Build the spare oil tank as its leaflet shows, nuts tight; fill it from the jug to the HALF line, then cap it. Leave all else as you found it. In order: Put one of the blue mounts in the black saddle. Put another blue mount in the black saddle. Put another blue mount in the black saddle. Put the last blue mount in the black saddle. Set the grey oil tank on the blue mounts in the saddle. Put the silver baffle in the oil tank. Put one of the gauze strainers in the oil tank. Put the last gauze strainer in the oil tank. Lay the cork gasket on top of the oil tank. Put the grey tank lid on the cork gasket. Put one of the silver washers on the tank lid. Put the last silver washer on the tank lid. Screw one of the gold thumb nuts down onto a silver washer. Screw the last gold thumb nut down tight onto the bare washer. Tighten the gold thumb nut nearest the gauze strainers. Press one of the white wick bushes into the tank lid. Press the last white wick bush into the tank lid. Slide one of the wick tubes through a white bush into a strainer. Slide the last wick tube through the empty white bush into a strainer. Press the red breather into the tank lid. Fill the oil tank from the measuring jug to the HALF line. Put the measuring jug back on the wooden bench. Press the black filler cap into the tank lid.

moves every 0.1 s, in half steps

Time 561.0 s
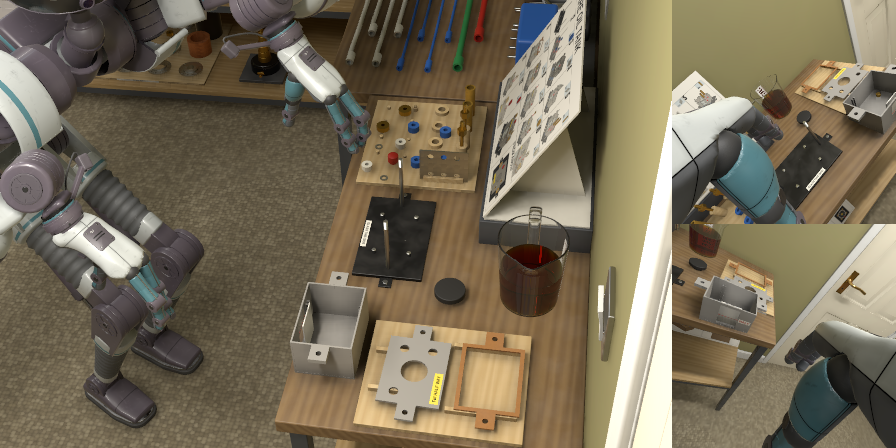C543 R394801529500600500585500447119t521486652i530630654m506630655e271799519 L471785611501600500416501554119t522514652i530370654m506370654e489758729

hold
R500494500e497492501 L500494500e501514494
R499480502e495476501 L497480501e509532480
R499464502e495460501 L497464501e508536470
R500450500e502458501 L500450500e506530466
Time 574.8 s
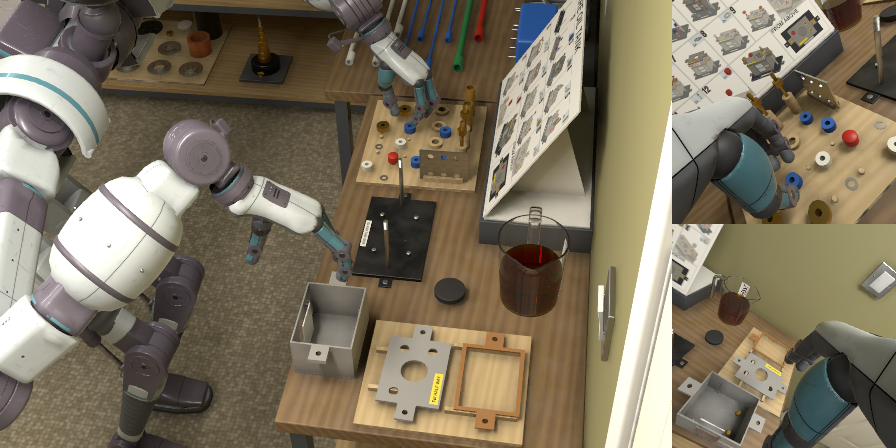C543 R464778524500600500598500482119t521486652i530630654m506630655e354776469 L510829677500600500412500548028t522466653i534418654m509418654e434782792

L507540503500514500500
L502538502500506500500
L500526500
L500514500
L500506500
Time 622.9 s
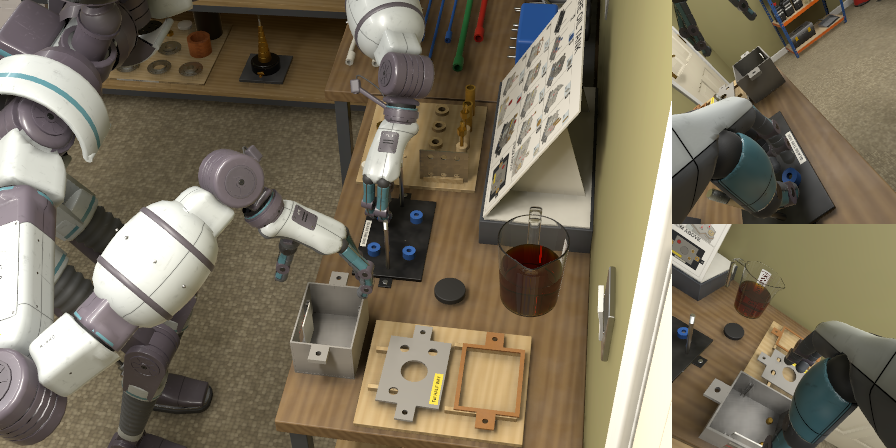C543 R471804537500600500598500481118t521489653i530627654m506627654e362789472 L497831613500600500527500596026t522465653i534418654m508419654e478761743

R500548502 L500396500i500498500e495448505
R500522500 L498394500m501499500e494452508
R500504500 L505394503i499501500e493450506
L513404511t500499500m500501500e493460506
R500500500 L537424528500498500500t500496500i500504500m500504500e489474517
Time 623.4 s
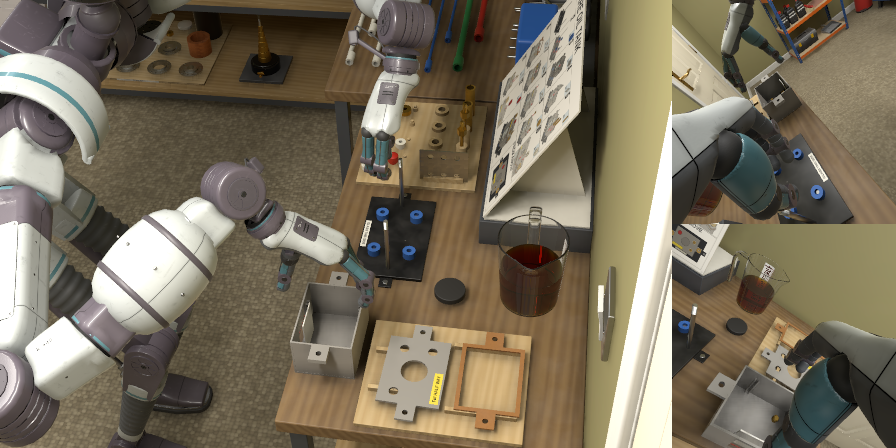C543 R471809537500600501598500481118t521489652i530627654m506627654e360790472 L498805615501600500527500596027t522466653i533418654m509418654e477748745

L560456548500494502500i500504500e487492525
R500500502498500500500 L575488561500492502500i500504500m500504500e487506525
L583506565500492500500i499500500m500501500e489514523
L583520565500494500500t500494499i500502499m500503499e489520525
Re502498500 L580520564500494500500t499499500i500501500m500501500e492518518
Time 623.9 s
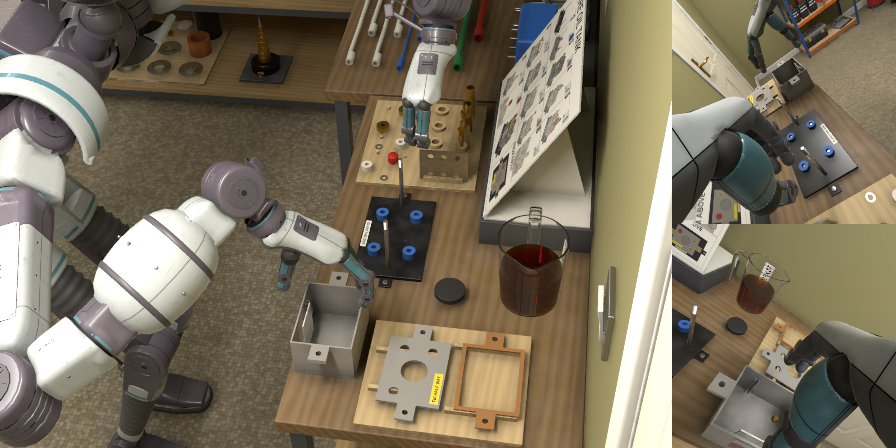C543 R471809537500600500598500481118t521489652i530627654m506627654e360790472 L518804631500600499521501598017t522460652i533422654m509423654e473749752

L568532554502494500500t500499500m500501500e495522513
R502494498 L553538541502494498500t500494498i499504499m500504499e497516507
L531556526t500501500i500499500m500499500e499522504
Re498500500 L517546511t500497500i500501500m500501500
L503536503t500504502i501498501m500497501
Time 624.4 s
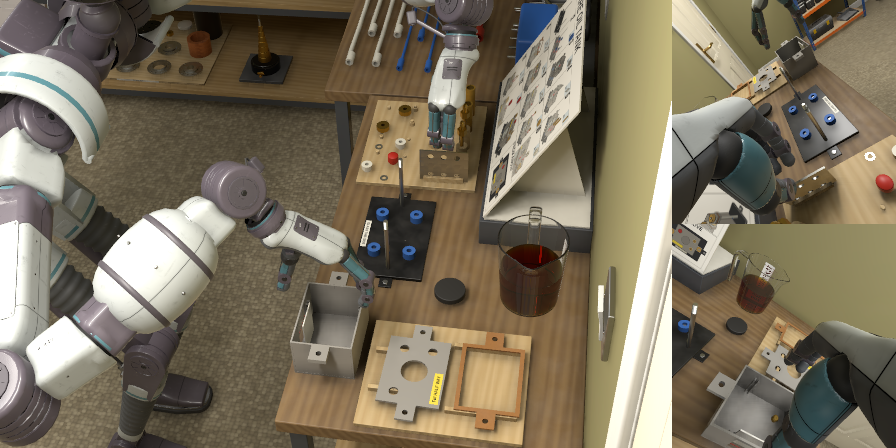C543 R471809537500600500598500481118t521489652i530627654m506627654e360790472 L527815638500600500518500598014t522458652i533424654m509424654e473755754

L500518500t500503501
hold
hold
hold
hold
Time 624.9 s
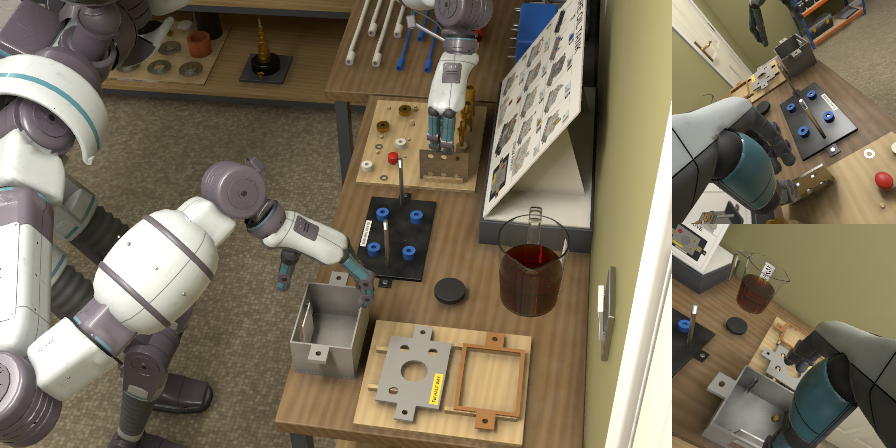C543 R471809537500600500598500481118t521489652i530627654m506627654e360791472 L527816638500600500518500598018t521461653i534423655m509423654e473756754

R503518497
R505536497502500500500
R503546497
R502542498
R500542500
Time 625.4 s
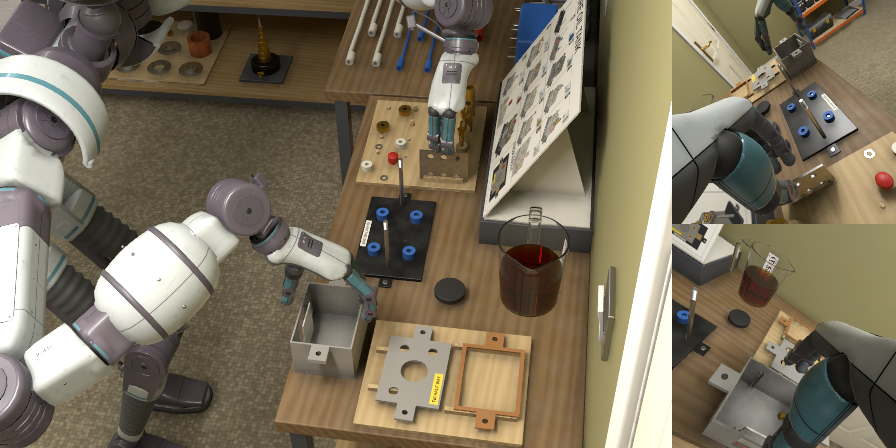C543 R472817537500600501598500481118t521489652i530627654m506627654e357792473 L527816638500600500518500598018t521461653i534423655m509423654e473756754

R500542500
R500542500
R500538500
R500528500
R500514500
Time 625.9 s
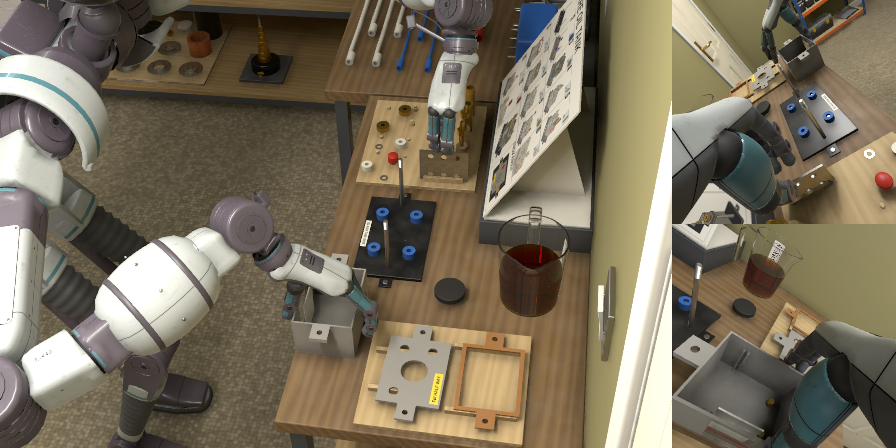C543 R472826537500600501598500481119t521487652i530627654m506627654e355793473 L527816638500600500518500598018t521461653i534423655m509423654e473756754

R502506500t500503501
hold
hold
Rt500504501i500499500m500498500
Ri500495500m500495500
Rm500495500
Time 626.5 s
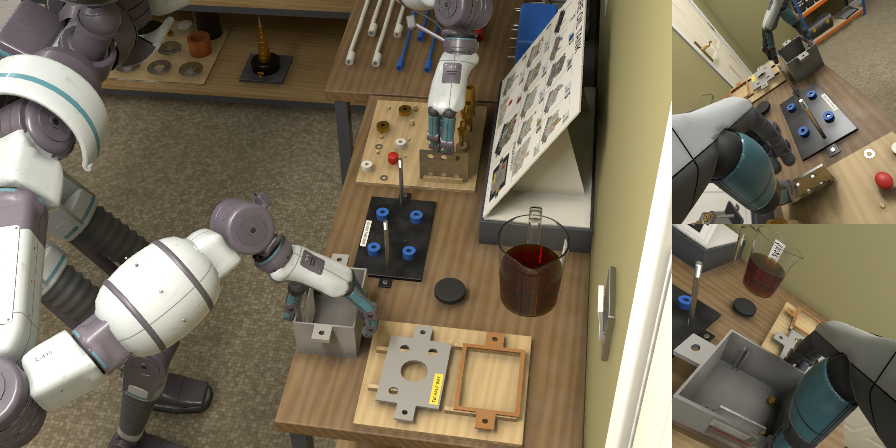C543 R472827537500600501598500481115t521489653i530624655m506625654e355793473 L527816638500600500518500598018t521461653i534423655m509423654e473756754

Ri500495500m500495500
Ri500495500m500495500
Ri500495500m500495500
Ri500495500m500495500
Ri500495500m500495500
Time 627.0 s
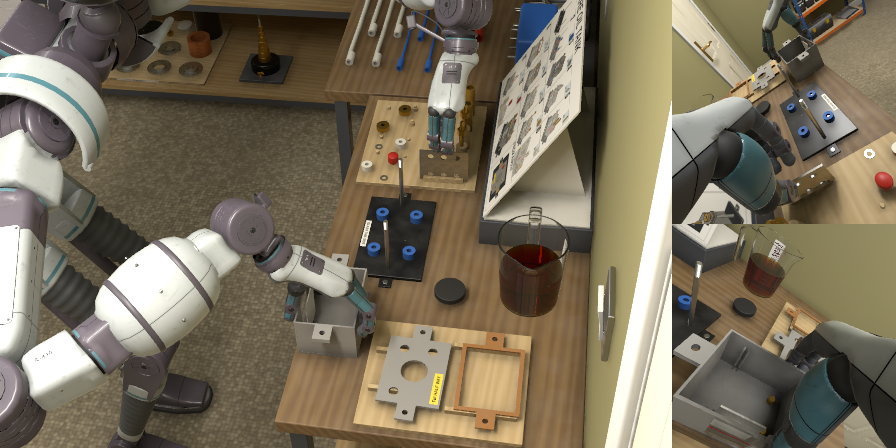C543 R472827537500600501598500481107t521490653i530617655m506618654e354793473 L527816638500600500518500598018t521461653i534423655m509423654e473756754

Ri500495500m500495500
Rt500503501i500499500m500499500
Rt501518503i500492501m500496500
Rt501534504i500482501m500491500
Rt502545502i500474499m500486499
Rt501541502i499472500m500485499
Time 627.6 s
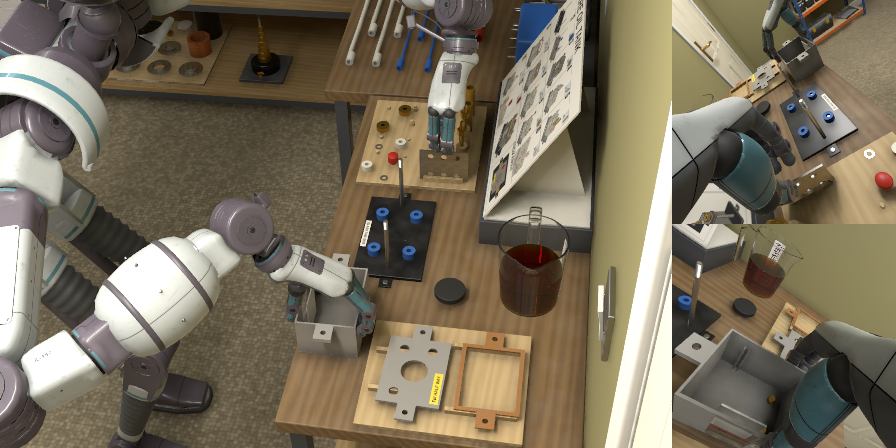C543 R472827537500600501598500481099t521496654i530614655m506616655e354793473 L527816638500600500518500598018t521461653i534423655m509423654e473756754

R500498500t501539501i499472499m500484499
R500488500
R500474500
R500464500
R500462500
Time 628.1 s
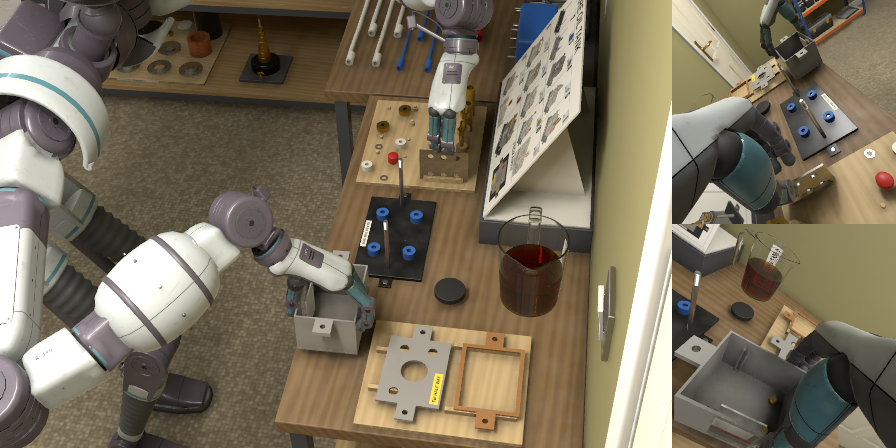C543 R472823537500600500598500481098t521496654i530614655m506616655e355792473 L527816638500600500518500598018t521461653i534423655m509423654e473756754

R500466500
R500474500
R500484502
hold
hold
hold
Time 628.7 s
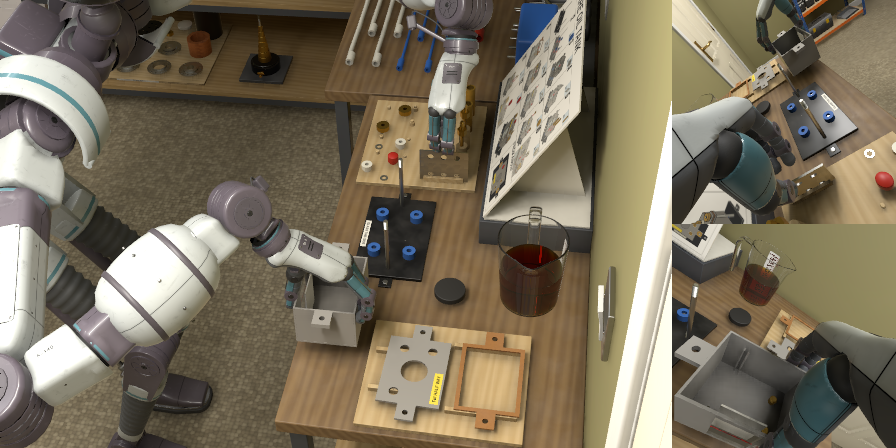C543 R472818537500600500598500481098t521496654i530614655m506616655e357792473 L527816638500600500518500598018t521461653i534423655m509423654e473756754

R495498468506502499500
R489502441509504496500
R488514439509506496500
R491528461507504496500
R496530481506502499500
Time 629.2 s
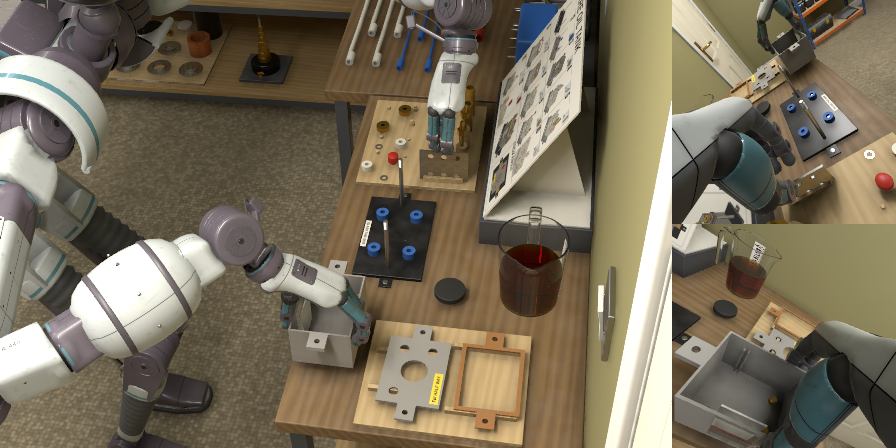C543 R470822527502600505597499478098t521496654i530614655m506616655e345780470 L527816638501600500518500598018t521461653i534423655m509423654e473756754

R501524494
R500518500
R500514500
R498508500
R500508502t500528502i500478500m501487499
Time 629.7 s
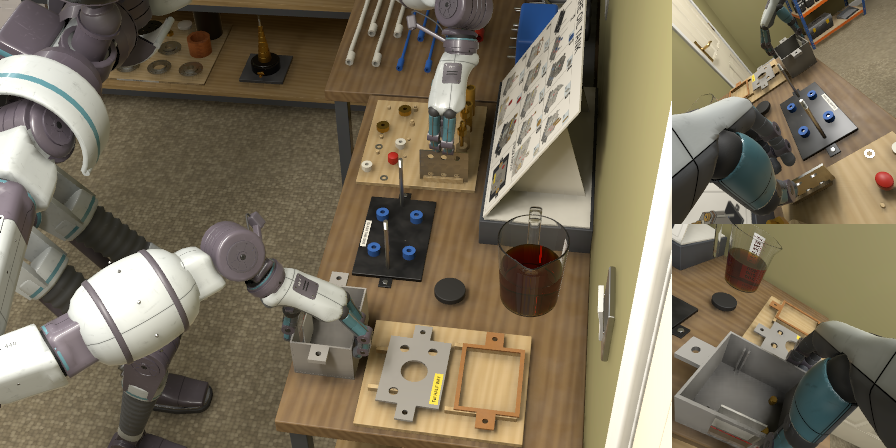C543 R470827526502600506597499477098t521496654i530614655m506616655e343779470 L527816638500600500518500598018t521461653i534423655m509423654e473756754

R500508502500500500500t500509502i500493501m500496500
Rt501500500i500501500m500501500
Rt500500501
Rt500501500i500501500m500501500
Rt500501500
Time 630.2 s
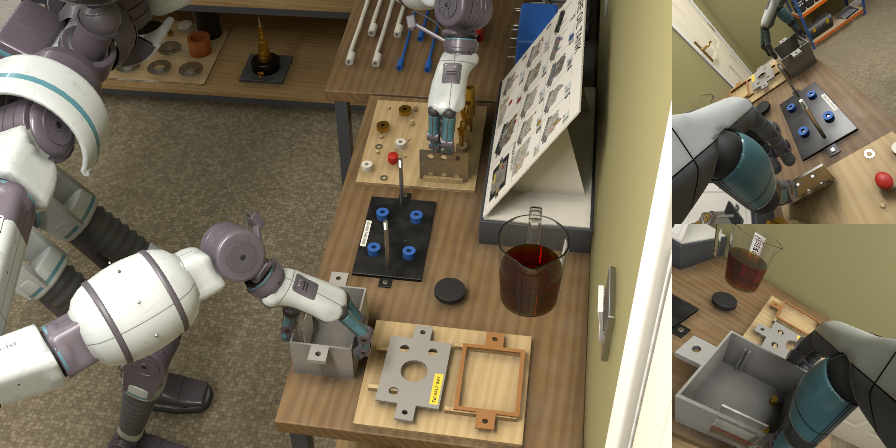C543 R470827526502600505597499477104t520492653i530617655m506618654e343779470 L527816638500600500518500598018t521461653i534423655m509423654e473756754

Rt501500500i500502500m500503500
Rt501495499i500509500m500509500
Rt501494499i500512499m500512500
Rt501494498i500508499m500508500
hold
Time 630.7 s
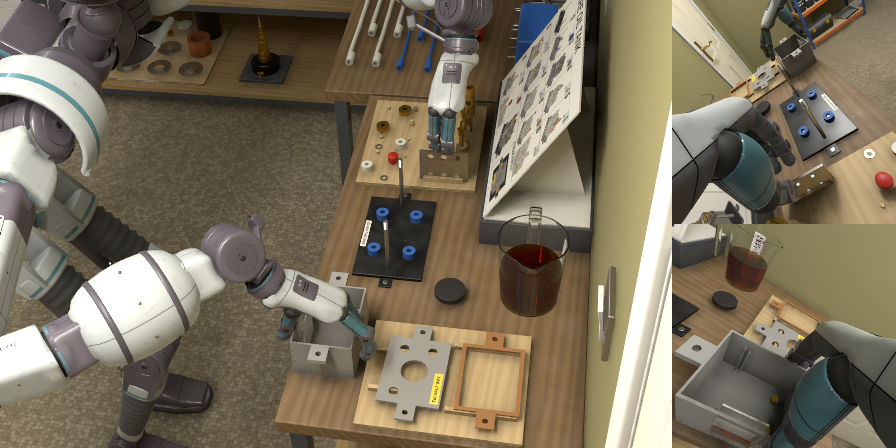C543 R470828526502600506597499477119t521484651i530629654m505629655e343780470 L527816638500600500518500598018t521461653i534423655m509423654e473756754

Rt501498499
hold
Rt500501501
Rt500502501
Rt500502501
Rt500502501
R500496500
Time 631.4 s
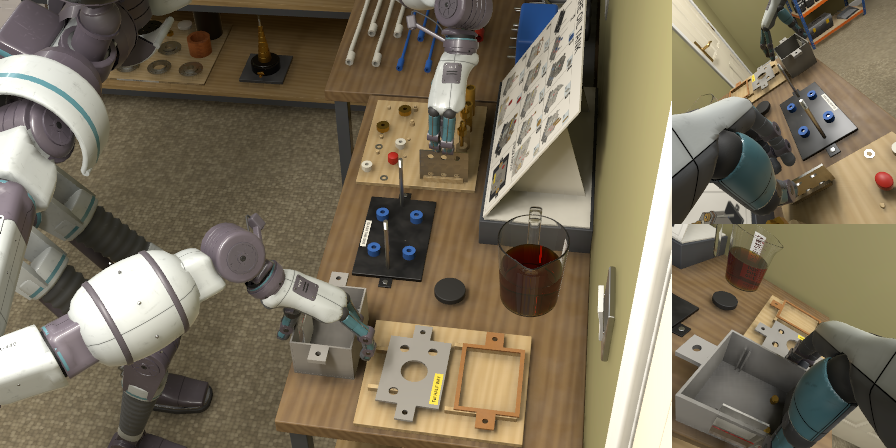C543 R470828526502600506597499477119t522485652i530629654m505629655e343779470 L527816638500600500518500598018t521461653i534423655m509423654e473756754

R500482498
R498464498
R498454502
R503454512
R507460539495496503500
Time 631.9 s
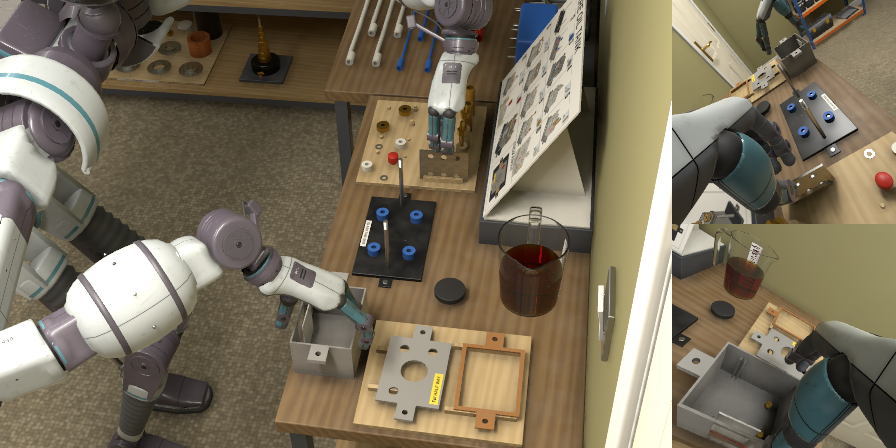C543 R470821526503600506597499477119t522486652i530629654m505629655e344779470 L527816638500600500518500598018t521461653i534423655m509423654e473756754

R512464563491494504500t500501500
R512476555491496504500
R507488531
R501496512
hold
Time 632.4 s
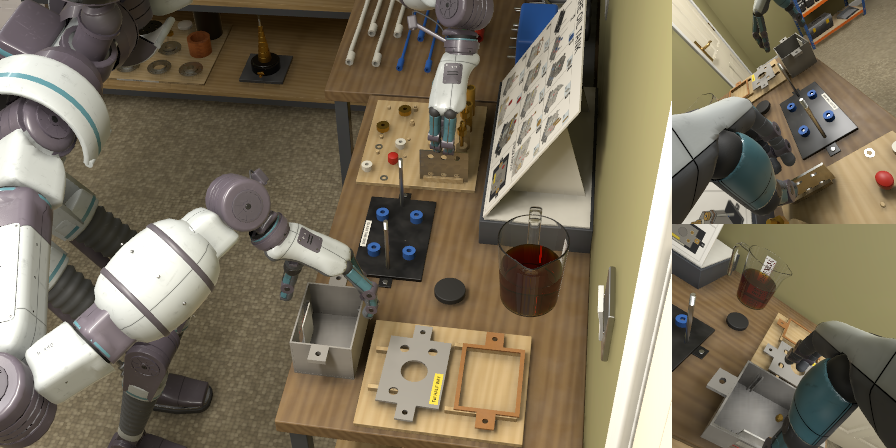C543 R472814537500600501598500480119t522487652i530629654m505629655e358792473 L528816638500600500518500598018t521461653i534423655m509423654e473756754

R500500500
hold
hold
hold
R498516498500498500500
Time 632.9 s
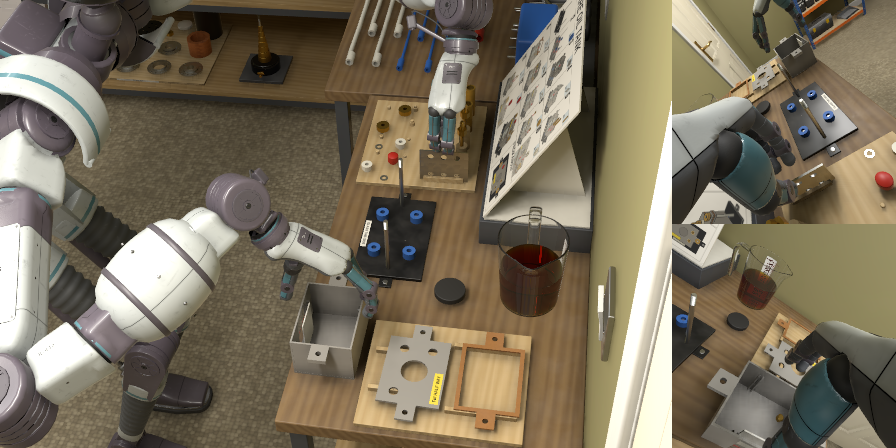C543 R472814537500600500598500480119t522487652i530629654m505629655e358792473 L527816638500600500518500598018t521461653i534423655m509423654e473756754

R498532498498498500500
R500540498
R502538500
R500538500
R498536500
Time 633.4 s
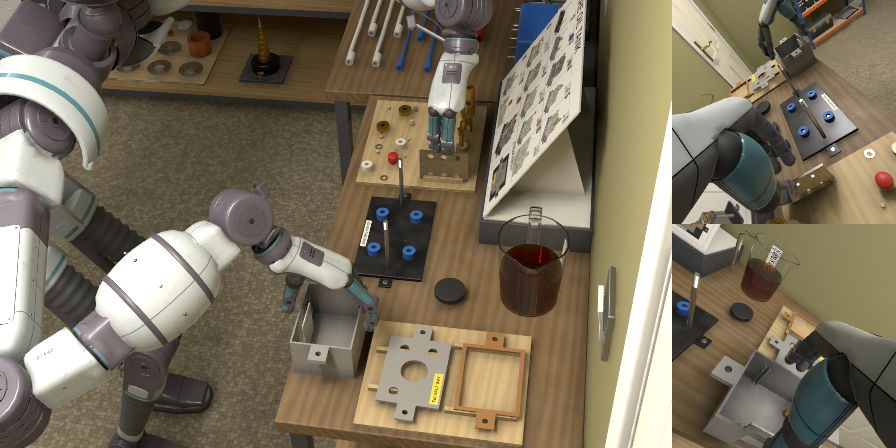C543 R472823536500600500598500481119t522487652i530629654m505629655e356793473 L527816638500600500518500598018t521461653i534423655m509423654e473756754

R500526500
R500514500
hold
hold
hold
Rt500509501i500497501m500497500
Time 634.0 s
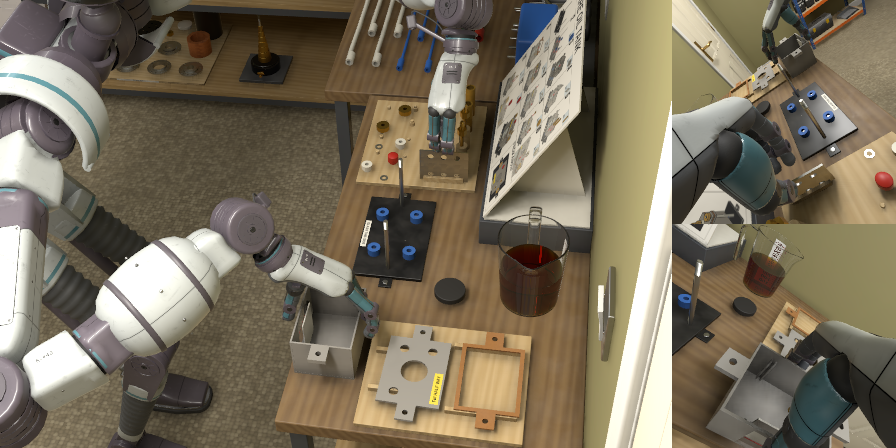C543 R472827537500600500598500481119t522488652i530629654m505629655e355794473 L527816638500600500518500598018t521461653i534423655m509423654e473756754

Rt500510501i500495501m500495500
Rt500509501i500495501m500495500
Rt499507500i500496500m500495500
Rt499501500i500496500m500495500
Rm500495500
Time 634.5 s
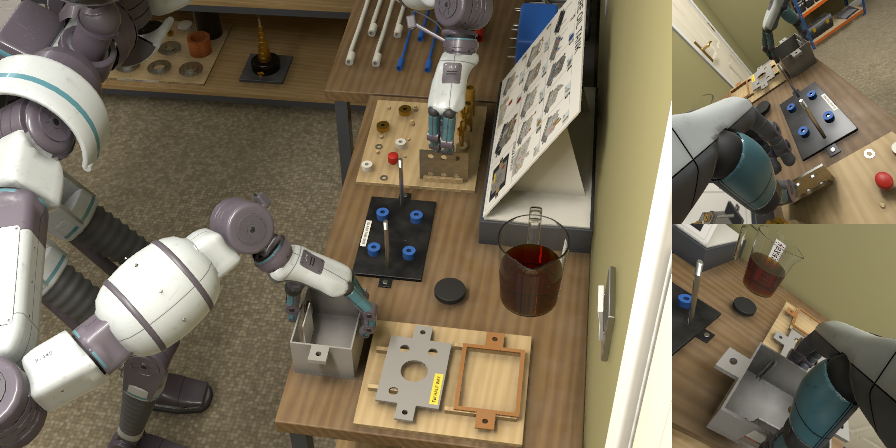C543 R472827537500600500598500481103t521497653i529621655m506621654e355794473 L527816638500600500518500598018t521461653i534423655m509423654e473756754

Ri500502500m500495500
Rm500495500
Rt500510501i500495501m500498500
Rt501526501i500483502m500494500
Rt502540499i500475502m500488500
Rt502543498i500475502m500486500
Rt502543497i500475501m500485500
hold
R500494500
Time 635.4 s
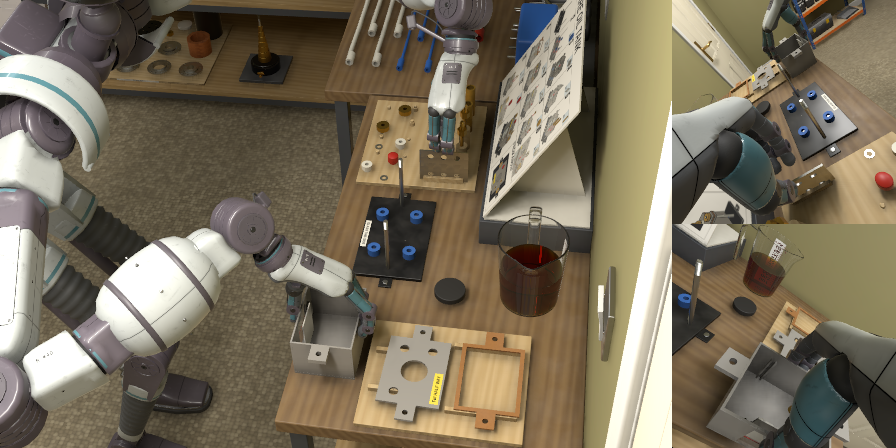C543 R472827536500600500598500481097t521500653i530618655m506618655e355794473 L527816638500600500518500598018t521461653i534423655m509423654e473756754

R500480500
R502468500
R500460500
R498462502
R500470500
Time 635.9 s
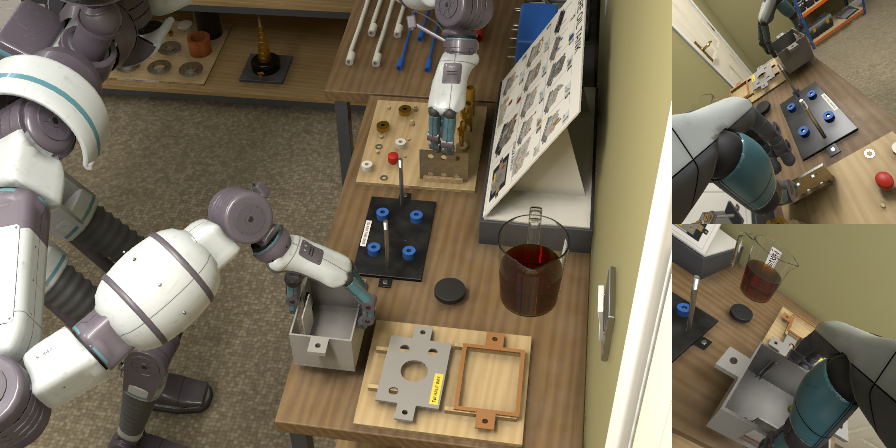C543 R472821536500600500598500481097t522501653i530618655m506619655e356792473 L527816638500600500518500598018t521461653i534423655m509423654e473756754

R500482500
hold
R500494500
hold
hold
hold
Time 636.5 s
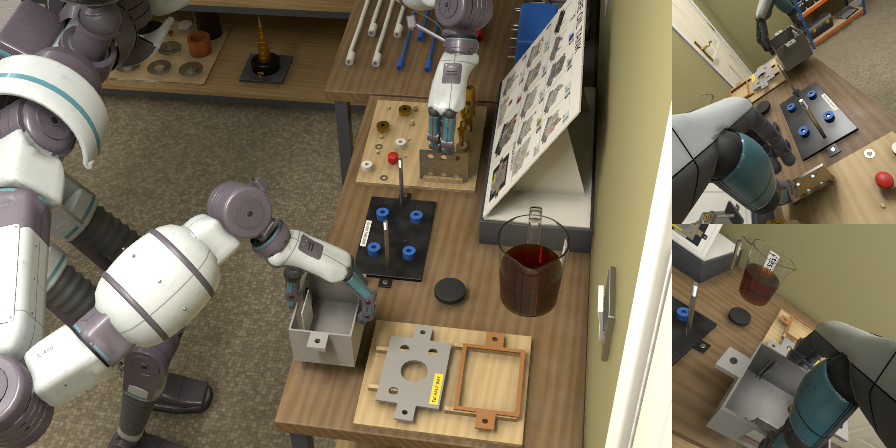C543 R472818536500600500598500481097t522501653i530619655m506619655e357792473 L527816638500600500518500598018t521461653i534423655m509423654e473756754

R498450500
R498404502
R501374504
R505382511
R516398535
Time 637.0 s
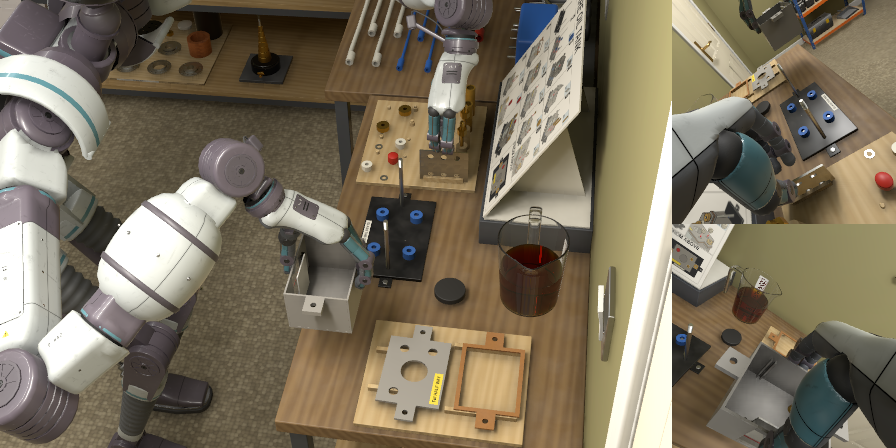C543 R472795538500600500598500481097t522501653i530619655m506619655e366790473 L527816638500600500518500598018t521461653i534423655m509423654e473756754

R529420563
R541450589e640506540
R548474604e627476537
R550490610e610450530
R549492608500500500500e602434532
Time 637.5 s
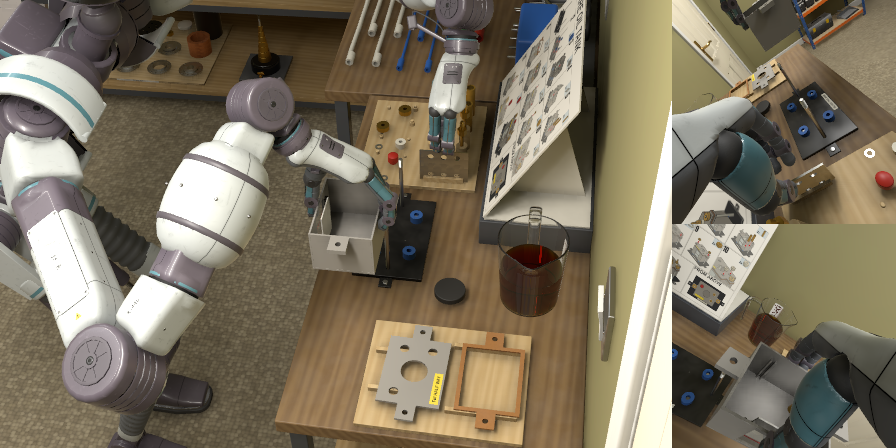C543 R484786561499600499598500481097t522501653i530619655m506619655e398787481 L528816638500600500518500598018t521461653i534423655m509423654e473756754

R547492608e596428535
R547492608e594434542
R549492608500500500500e596438554
R549496608e593452559
R546508604e584454561
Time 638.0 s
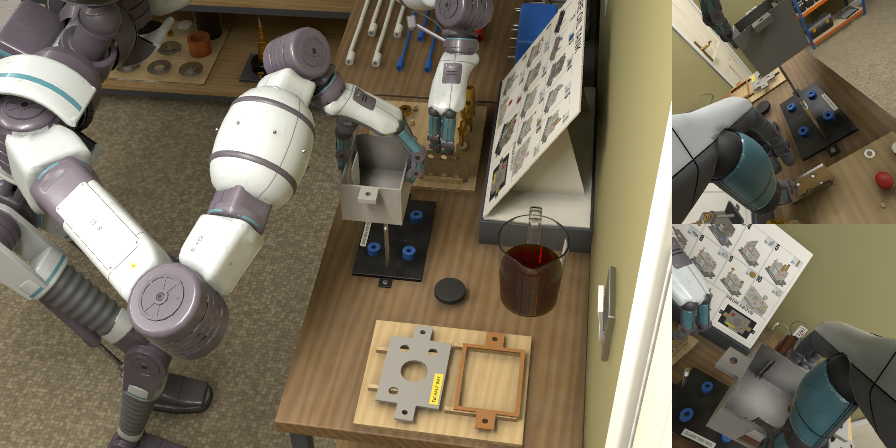C543 R496786589498600498598501481097t522501653i530619655m506619655e423771494 L527816638500600500518500598018t521461653i534423655m509423654e473756754

R542526593e568476554
R528552561e539508534
R513576530
R502592508
R498588500
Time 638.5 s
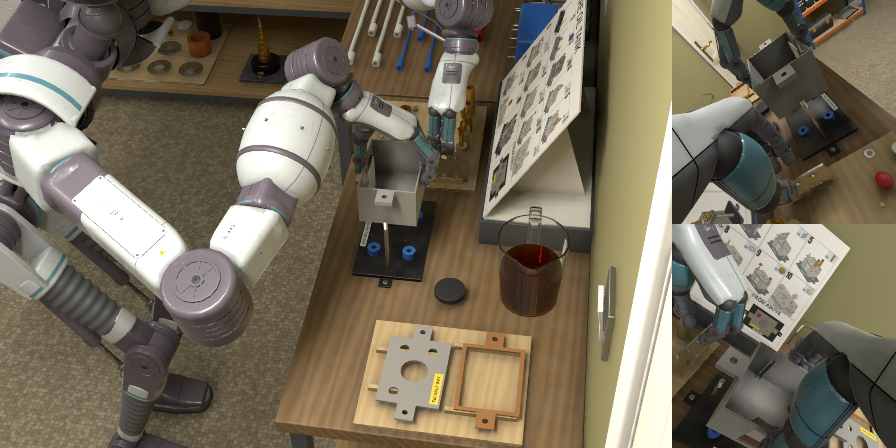C543 R501803600498600498598501481097t522501653i530619655m506619655e432774502 L527816638500600500518500598018t521461653i534423655m509423654e473756754

R498562498
R498528500
R500508500
R498502500
hold
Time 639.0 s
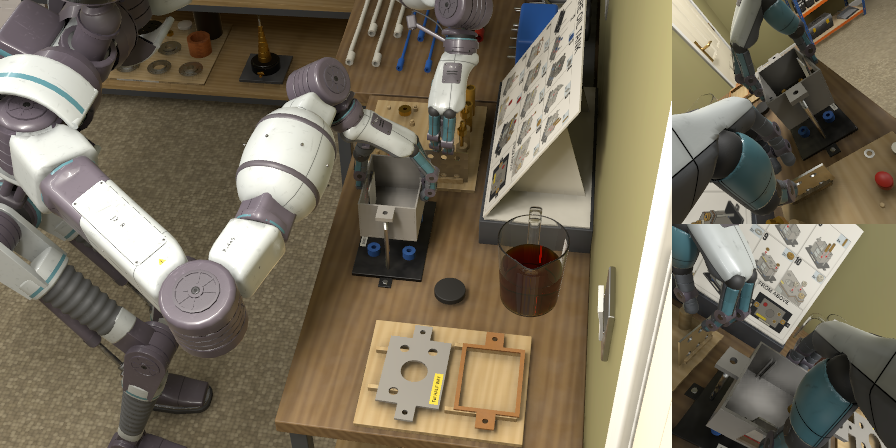C543 R501810600499600499598501481097t522501653i530619655m506619655e430779501 L527816638500600500518500598018t521461653i534423655m509423654e473756754

hold
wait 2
R500500500
R500504500
R500506500498498500500
R500504498
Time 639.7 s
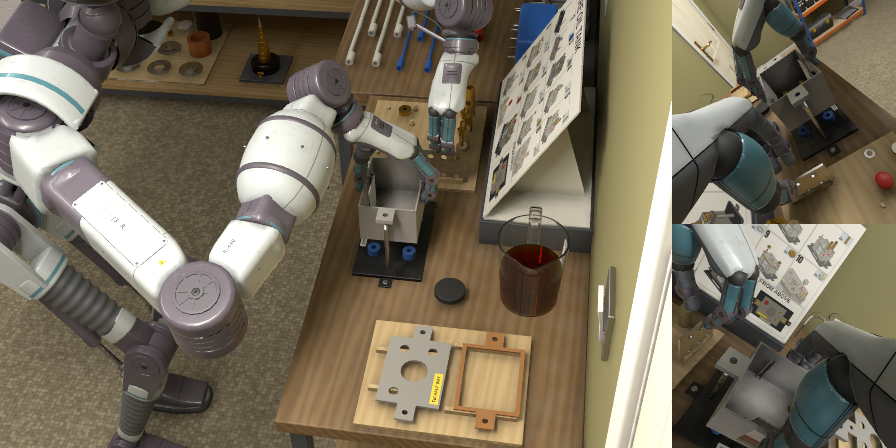C543 R501811600499600498598501481097t522501653i530619655m506619655e430779501 L527816638500600500518500598018t521461653i534423655m509423654e473756754

R500506500
R500508500
R500512500
R500514500
R498520500
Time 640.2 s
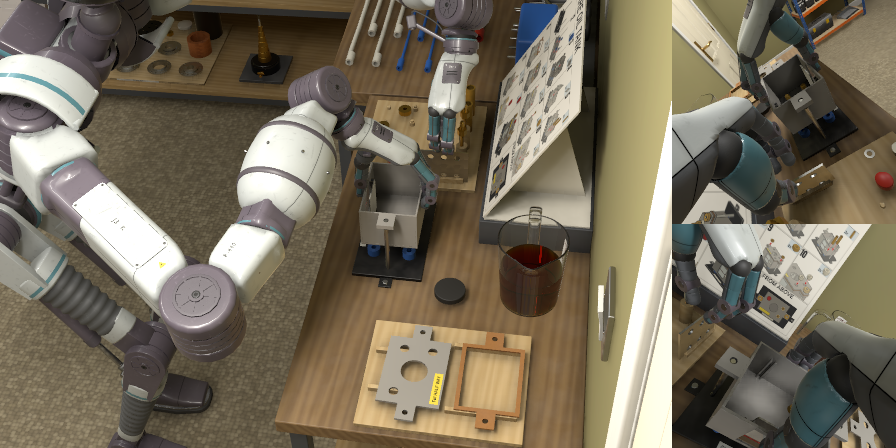C543 R501815600499600498598501482097t522501653i530619655m506619655e429781501 L527816638500600500518500598018t521461653i534423655m509423654e473756754

R498524500
R500526500
R500524500
R500516500
R500508500
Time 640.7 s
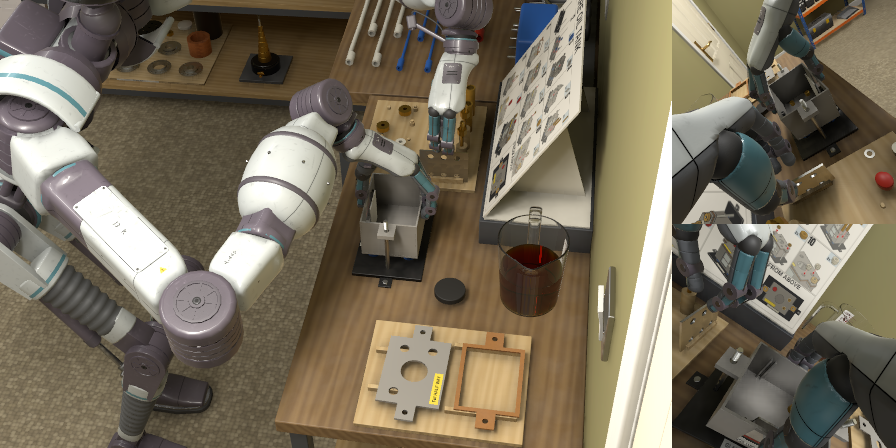C543 R501821600499600498598501482097t522501653i530618655m506619655e428784501 L527816638500600500518500598018t521461653i534423655m509423654e473756754

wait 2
R500502500t500531499i499481502m501488500
Rt500511501i500494501m500496500
Rt501500500i500501500m500501500
Rt500499500
R498502500m500501500
Ri500500501m500501500
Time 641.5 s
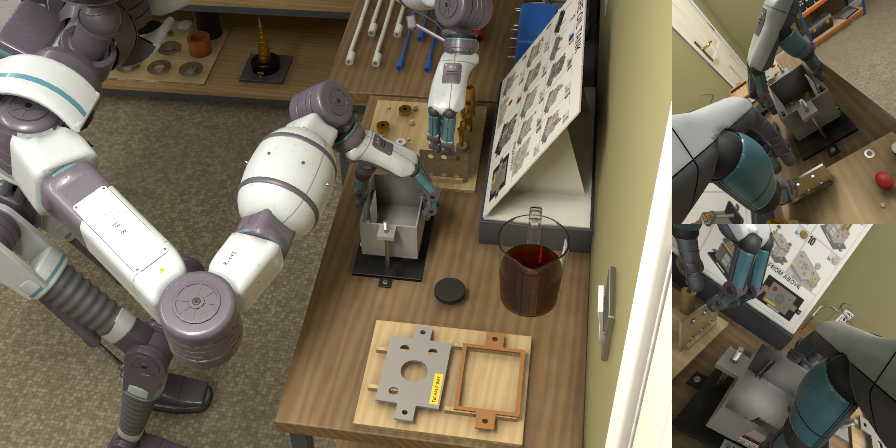C543 R501821600499600498598501482103t522498653i530621655m506621655e428784501 L527816638500600500518500598018t521461653i534423655m509423654e473756754

Rt500499500i500502500m500503500
Rt500493500i500502500m500507500
Rt500489499i500506499m500507500
Rt500493499i500508498m500504500
Ri500506498m500500499
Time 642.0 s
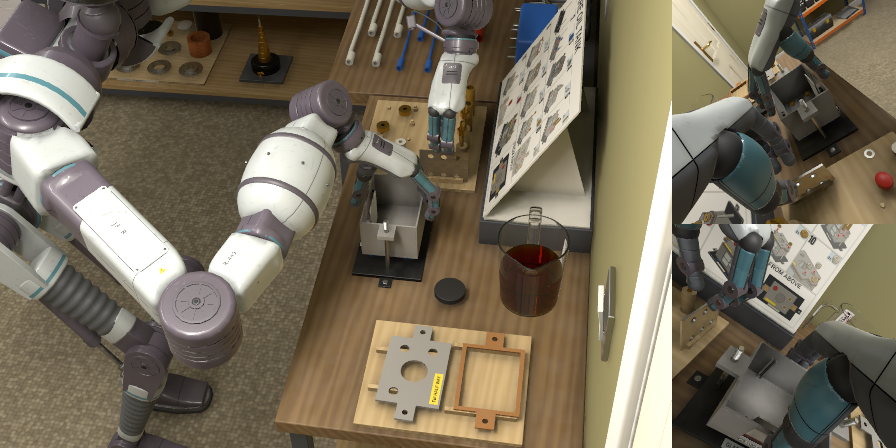C543 R501822600499600498598501482119t522488652i530630653m506628655e428784501 L527816638500600500518500598018t521461653i534423655m509423654e473756754

Ri500501499m500499500
R500492500
R502454498
R505414493t500505501i500501500m500498500
R516400470t500509501i500501500m500495500
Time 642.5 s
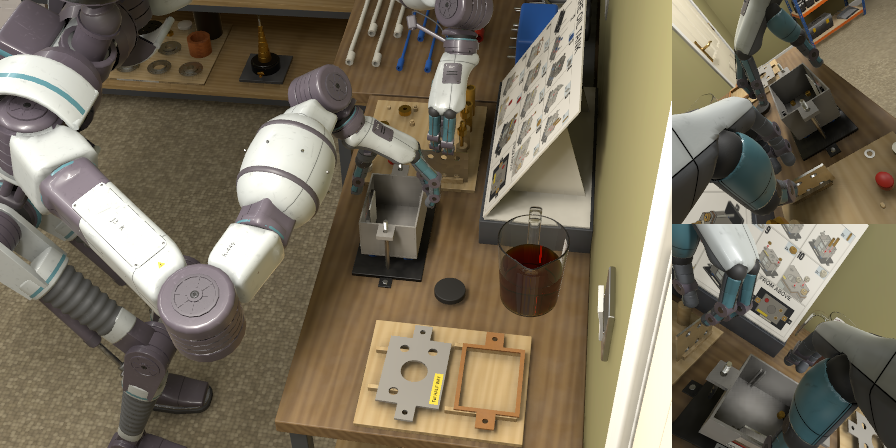C543 R502810599499600498598501482115t522491653i530628654m506626654e429780500 L527816638500600500518500598018t521461653i534423655m509423654e473756754

R528420444t500511501m500491500
R542456416t499511500m500490500
R551484402502500498500t499511500m500489500
R554504395t500511500m500490500
R554504395t500511500m500489500
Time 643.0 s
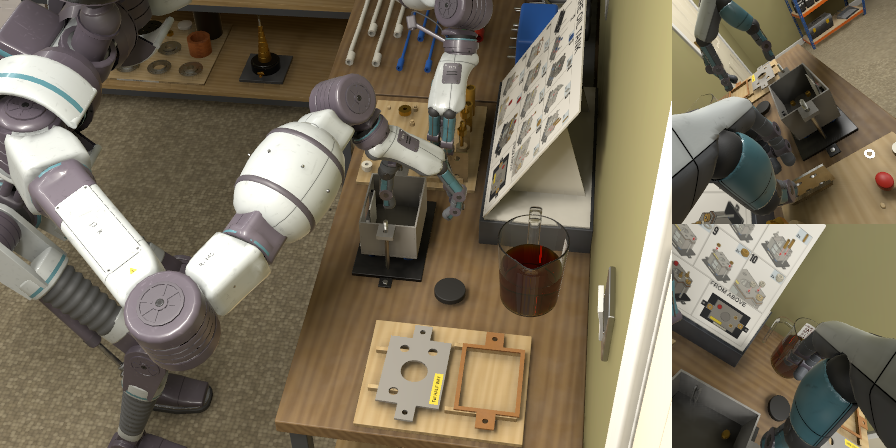C543 R513803576499600499598501482089t521509653i530627655m506610655e420774492 L527816638500600500518500598018t521461653i534423655m509423654e473756754

R554504397499502496500t500511500m500489500
R554504397t500510500m500489500
R555506397501500496500t500509500m500489500
R555506397t500507500m500490500
R553506398501500496500t500507500m500490500
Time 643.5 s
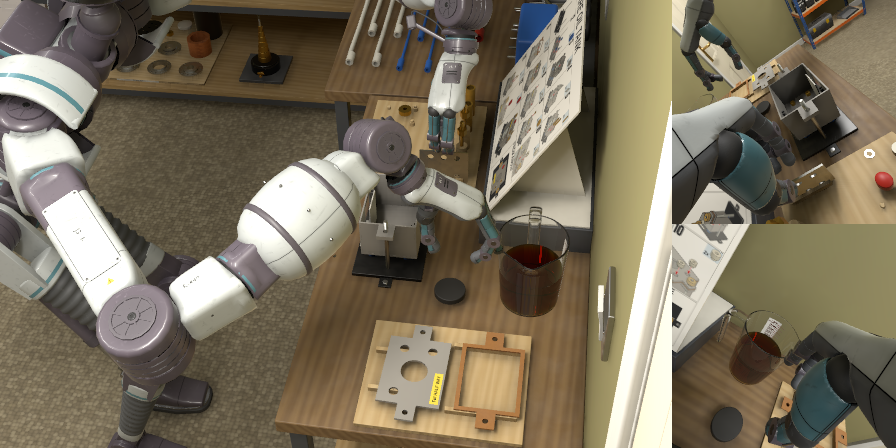C543 R527804550501600499598499482066t521523653i530627655m506592655e411775487 L527816638501600500518500598018t521461653i534423655m509423654e473756754

R553504398t500507500m500489500
R553504398t500507500m500489500
R555504399499500496500t500508500m500495500
R555506399t500508500m500496500
R553508400499500496500t501505498i500493502m500497499
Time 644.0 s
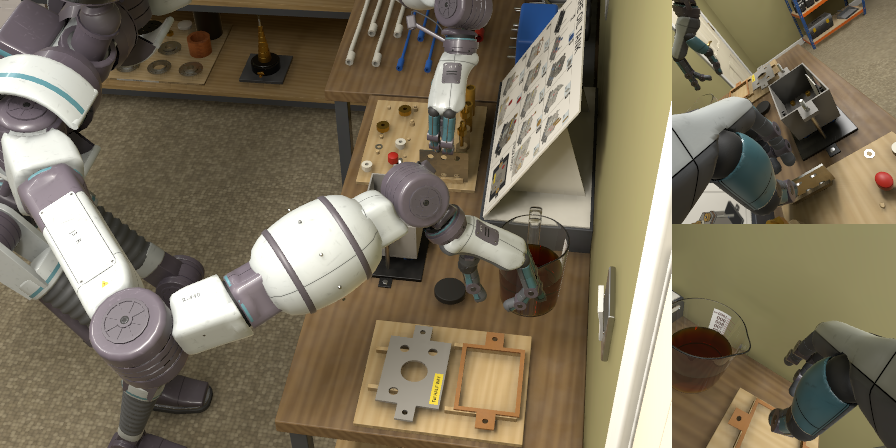C543 R541805524503600499598497482048t521535653i530626655m506581655e409775485 L527816638501600500518500598018t521461653i534423655m509423654e473756754

R548524407499502496500t500498500i500500499m500498500
R543546420499502496500t500499500i500498499
R529570448499500496500i500498499
R517586474i500495498
R505596493t500502500i500498498
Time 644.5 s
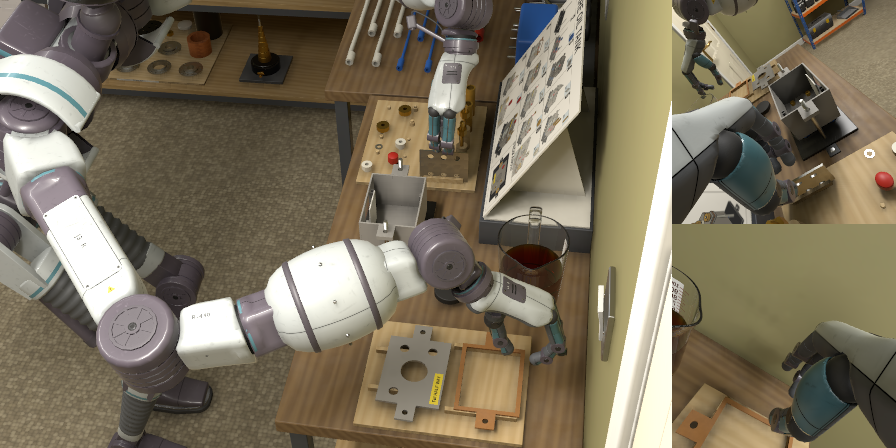C543 R550820509504600499598496481042t522535653i529615657m506579655e410779486 L527816638500600500518500598018t521461653i534423655m509423654e473756754

R500590500
R498560502t500502500i500497499
R500526500i500493500
R500506500i500490500
Ri500490500
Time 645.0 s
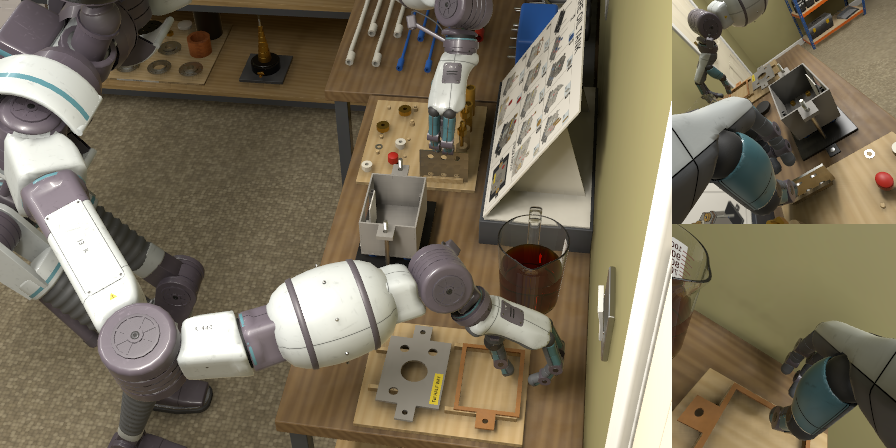C543 R549830509505600499598495481036t522537653i530607655m506579655e409785487 L527816638500600500518500598018t521461653i534423655m509423654e473756754

Ri500490500
Ri500490500
Ri500489500
Ri500489500
Ri500489500
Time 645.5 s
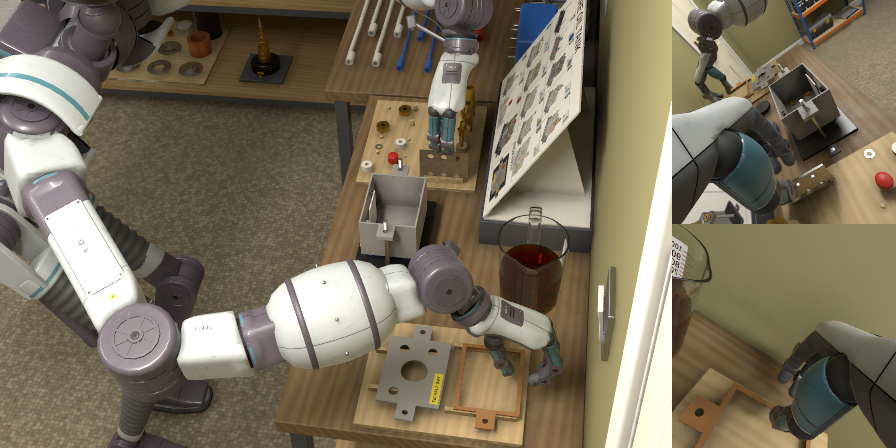C543 R549831509505600499598495481027t522537653i529590655m506579655e409785487 L527816638500600500518500598018t521461653i534423655m509423654e473756754

Ri500489500
Ri500494500
Rt500501499i500497499m500499499 L500510500
Rt501514496i500491497m500495498 L500528498500500502500
Rt500499500i500498500m499500500 L498540498
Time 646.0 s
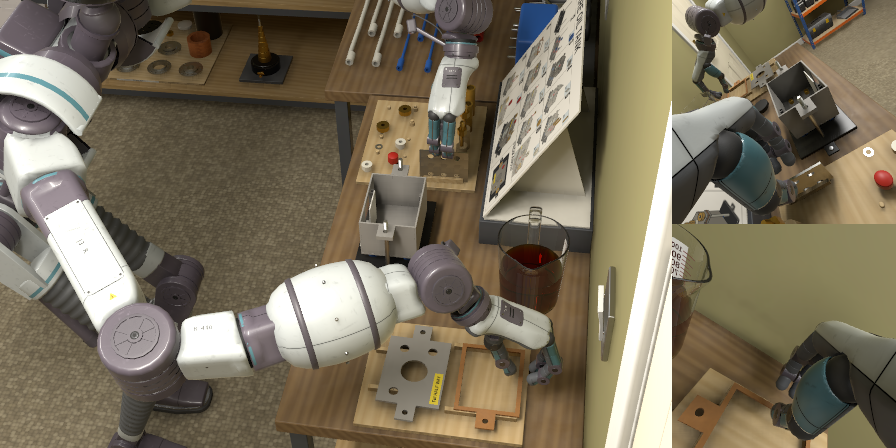C543 R549830509505600499598495481012t522544651i529577653m506577653e409785487 L527819638500600500518500598018t521461653i534423655m509423654e473757754

Rm500502501 L498542498e500514500
L500530500e500508500
L500518500e500502500
L500508500e498504502
hold
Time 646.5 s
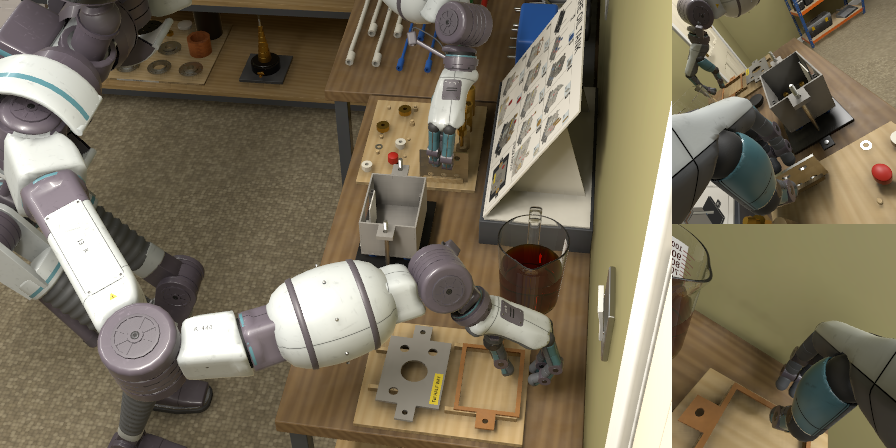C543 R549831509505600499598495481022t522537653i529579655m506579655e409785487 L527825638500600500518500598018t521461653i534423655m509423654e473760753

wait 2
Lt500496500i500504500m500503500
Lt500495500i500505500m500505500
Li500505500
Lt500496500i500505500m500505500
Lt500496500i500505500m500505500
